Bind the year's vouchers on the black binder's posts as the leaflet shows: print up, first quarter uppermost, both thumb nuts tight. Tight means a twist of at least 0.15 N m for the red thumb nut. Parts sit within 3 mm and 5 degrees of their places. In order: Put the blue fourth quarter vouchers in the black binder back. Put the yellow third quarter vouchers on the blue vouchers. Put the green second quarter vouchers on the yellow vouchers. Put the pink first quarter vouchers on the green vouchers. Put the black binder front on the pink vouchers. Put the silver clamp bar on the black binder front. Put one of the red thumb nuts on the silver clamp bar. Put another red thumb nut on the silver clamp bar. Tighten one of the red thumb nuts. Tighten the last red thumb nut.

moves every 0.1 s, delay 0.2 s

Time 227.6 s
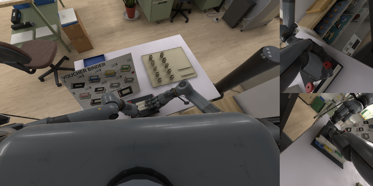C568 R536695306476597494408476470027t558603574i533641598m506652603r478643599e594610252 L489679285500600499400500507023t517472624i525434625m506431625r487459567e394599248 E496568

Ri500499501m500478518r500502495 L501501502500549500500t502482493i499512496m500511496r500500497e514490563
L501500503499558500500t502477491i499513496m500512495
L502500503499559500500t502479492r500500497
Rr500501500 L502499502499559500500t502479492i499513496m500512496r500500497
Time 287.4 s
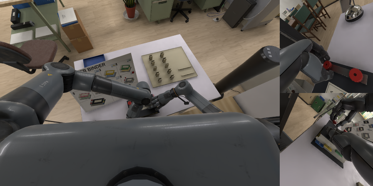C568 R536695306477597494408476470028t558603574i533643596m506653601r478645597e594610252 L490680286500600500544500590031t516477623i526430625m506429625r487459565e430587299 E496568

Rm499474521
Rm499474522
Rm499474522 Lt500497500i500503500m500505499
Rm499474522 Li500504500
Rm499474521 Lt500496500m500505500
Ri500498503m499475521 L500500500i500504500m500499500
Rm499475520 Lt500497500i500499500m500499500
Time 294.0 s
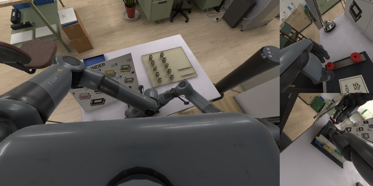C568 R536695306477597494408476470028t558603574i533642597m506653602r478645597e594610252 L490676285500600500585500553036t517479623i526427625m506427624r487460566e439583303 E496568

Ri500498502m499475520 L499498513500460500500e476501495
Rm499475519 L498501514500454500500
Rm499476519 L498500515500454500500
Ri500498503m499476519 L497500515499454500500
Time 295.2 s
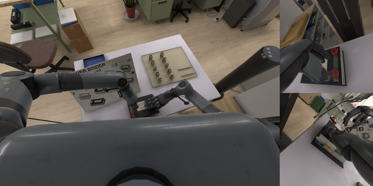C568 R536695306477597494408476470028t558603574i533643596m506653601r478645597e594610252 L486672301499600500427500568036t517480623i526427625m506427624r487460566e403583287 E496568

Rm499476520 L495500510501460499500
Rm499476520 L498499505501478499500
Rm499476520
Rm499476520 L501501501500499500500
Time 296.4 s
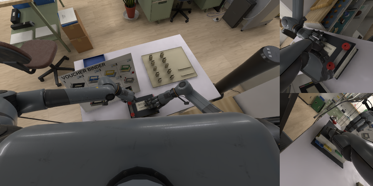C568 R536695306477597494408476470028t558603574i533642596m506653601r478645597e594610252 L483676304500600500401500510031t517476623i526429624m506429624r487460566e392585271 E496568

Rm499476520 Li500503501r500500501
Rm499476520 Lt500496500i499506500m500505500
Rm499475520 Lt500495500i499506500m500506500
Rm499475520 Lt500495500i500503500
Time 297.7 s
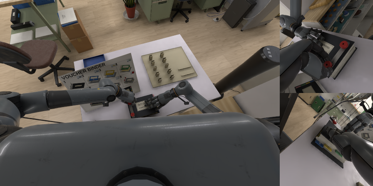C568 R536695306477597494408476470028t558603574i533643596m506653601r478645597e594610252 L483679304500600500401500510016t517468623i525436625m506436624r487460562e393586271 E496568

Ri500498503m499476520 L501501503500546500500t502484495m500509497r500499497
Rm499476520 L501501503499550500500t502486496i499510497m500507497
Ri500497503m499476520 L501500502499552500500t501489496i499509497m500506497
Ri499495506m499476520 L502500502500553500500t501491497i499508498m500505498r500499499
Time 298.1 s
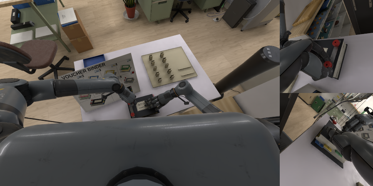C568 R536695306477597494408476470028t558603574i533643597m506653602r478645597e594610252 L483679304500600501417500555015t517468623i525436625m506437624r487459559e400584283 E496568

Ri499495505m499476520 L502501502500553500500t500492498i499507498
Ri500497503m499476520 L502500502500546501500t500490498r500499499
Ri500498502m499476520 L501500502500526501500t500489497i499508497
Ri500499501m499476519 Li499508498
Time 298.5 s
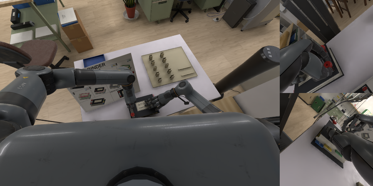C568 R537695306477597494408476470028t558603574i533642597m506653602r478645597e594610252 L484679305501600500481500598016t517469623i525436625m506437624r487458557e417585295 E496568

Ri500499500m499477519 L501500501500502500500t501490497
Ri500499500m499477519 Lt501491497i499507498m500505498
Ri500499500m499477518
Ri500499499m499477518 Lt500492498m500504499
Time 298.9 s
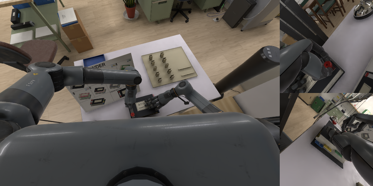C568 R536695306476597494408476470027t558603574i533642598m506652602r478645597e594610252 L484679305500600500504500600016t517468623i525436625m506436624r486457556e422584298 E496568

Ri500499499m499477518 Lt501490497m500505498
Ri500499498m499478518 L501501501500515500500t501489497i499508498e513496508
Rm499478518 L502501501500537500500
Ri500499497m499478518 L502501501500549500500
Ri500499499m499478518 L502501501500551500500
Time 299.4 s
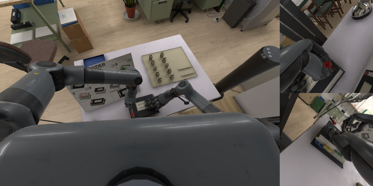C568 R537695306477597494408476470027t558603574i533642597m506652602r478645597e594610252 L484679305500600500513500599016t517469623i525436625m506437624r486457556e424584299 E496568

Ri500500498m499478519 L502501501500552500500
Ri500500501m499477519 L502501500500552500500t500490497e524489510
Rm499477520 L502501500500552500500
Ri500500502m499477520 L502501500500551500500
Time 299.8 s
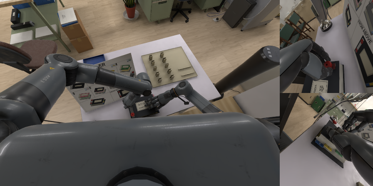C568 R536695306477597494408476470028t558603574i533642594m506653601r478645597e594610252 L484679305501600500578499563016t517468623i525436625m506436624r486457556e436581303 E496568

Ri500500502m499477520 L502501500500536500500
Rm499476520 L502501500500516500500
Ri500499502m499476520
Ri500499502m499476521
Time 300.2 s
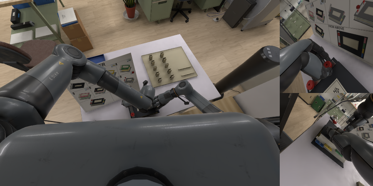C568 R537695306477597494408476470028t558603574i533643595m506654600r478645596e594610252 L485679304500600500600500499016t517468623i525436625m506436624r486457556e442576307 E496568

Ri500499502m499476520 Lt501491498i499508498
Ri500498503m499476520 L501501500t500496499i500503499m500502499
Ri500498502m499475521 Lt500501500i500499500m500499500
Ri500498502m499475520 Lt500501500
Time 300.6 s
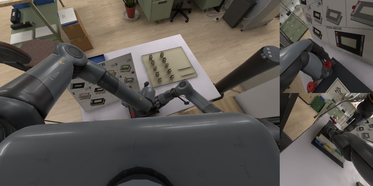C568 R537695306477597494408476470029t558603574i533643596m506654601r478645597e594610252 L485679304500600500600500496016t516468623i525436625m506436624r486457556e443576307 E496568

Rm499475520 Lt500502500i500499500m500498500
Rm499475520 Lt500502500i500498500m500498500
Ri500498502m499475520 Lt500504500i500496500m500496500
Rm499475520 L500501501t500505500i500495499m500495500r500501505
Ri500498503m499475520 Lm500497500
Rm499475520 Lt500503501i500499500m500499500r500501505
Rm499475520 Lr500501505
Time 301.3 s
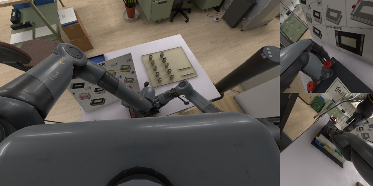C568 R536695306477597494408476470028t558603574i533643596m506653601r478645597e594610252 L485679304500600500600500496026t516473623i526430625m506431625r487458557e443576307 E496568

Rm499476520 Lr500501505
Rm499476520 L500500501500499500500i500501500r500501504
Rm499476520 L500500501500482500500t501501500r500500503
Ri500498502m499475520 L500500502500459500500
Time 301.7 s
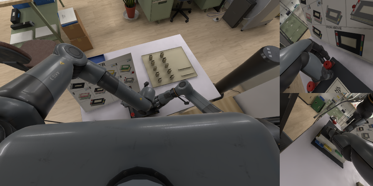C568 R536695306477597494408476470028t558603574i533643597m506653601r478645597e594610252 L485679304500600500600500496030t516476624i526429625m506430625r487459564e443576307 E496568

Rm499475520 L499501502500446500500
Rm499475521 L499501502499442500500
Rm499475520 L499501502499442500500e476509491
Rm499475520 L499500502500443500500
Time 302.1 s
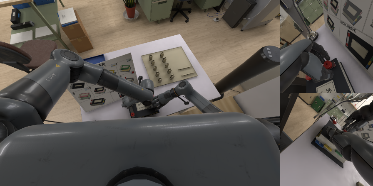C568 R536695306477597494408476470028t558603574i533643596m506653601r478645597e594610252 L484679304500600501589499547031t517477624i526430625m506430625r487459567e438580304 E496568

Rm499475520 L499500502500443500500
Rm499475520 L498500501499442500500
Rm499475520 L499500501500442500500e458502479
Rm499475520 L499500501500442500500
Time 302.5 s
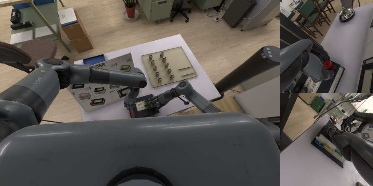C568 R536695306477597494408476470028t558603574i533643596m506653601r478645597e594610252 L484679305500600501521499598031t517477624i526430625m506430625r487459567e425584299 E496568

Rm499476520 L499500500500442500500
Rm499476520 L498501499501443500500t500498500i500502500m500501500e456498467
Rm499476520 L499501499501445499500t500494500i499506500m500505500
Rm499475520 L500500499501448499500
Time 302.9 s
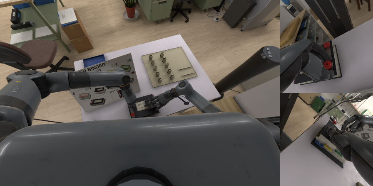C568 R536695306477597494408476470028t558603574i533643596m506653601r478645597e594610252 L484679305499600500437499577031t517477624i526430625m506430625r487459567e407585288 E496568

Rm499475520 L501499499501462499500t500495500i499506500m500505500
Rm499475520 L501499500501482499500t500498499i500503499m500501499
Rm499476520 L501499501501496499500t500490497i499507498m500505498r500500498
Rm499476520 Lt501483494i499510496m500509496r500500497
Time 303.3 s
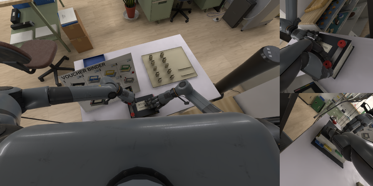C568 R537695306477597494408476470028t558603574i533643596m506653601r478645597e594610252 L483679304499600499401499514022t517471624i525434625m506433625r487459567e394585274 E496568

Rm499476520 L500500502500510499500t502479493i499512496m500511496
Rm499475520 L501500502500527500500t502478492i499513496m500511496r500500497
Rm499475520 L501500503500541500500i499514495m500512495r500500497
Rm499476520 L502500503500547500500i499514496
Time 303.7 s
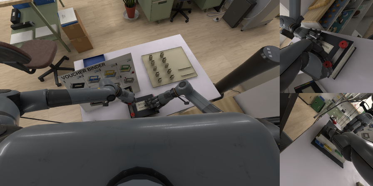C568 R537695306477597494408476470028t558603574i533643596m506653601r478645597e594610252 L483679304500600500401500516016t517467622i525436624m506435624r487459564e394585274 E496568

Rm499476520 L502500502500551500500t502480493i499513496m500511496r500500497
Rm499476520 L502500502500553500500t502481493m500510496
Rm499476520 L502500502499553500500t502483494i499511497m500509497r500500497
Rm499475520 L503500501499553500500t502484495r500499497
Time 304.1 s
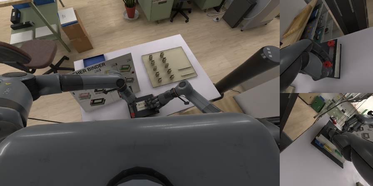C568 R537695306477597494408476470028t558603574i533643596m506653601r478645597e594610252 L483679304500600501433499574015t517467623i525436625m506435624r487459561e405583288 E496568

Rm499475520 L503500501500553500500t502485495i499510497m500508497e541496521
Rm499475520 L502500500500553500500t501486495m500507497
Rm498476520 L502501500500553500500t500487496i499509498m500506498r500499499
Rm498476520 L502501500500553501500t500488496i499508498e533494512
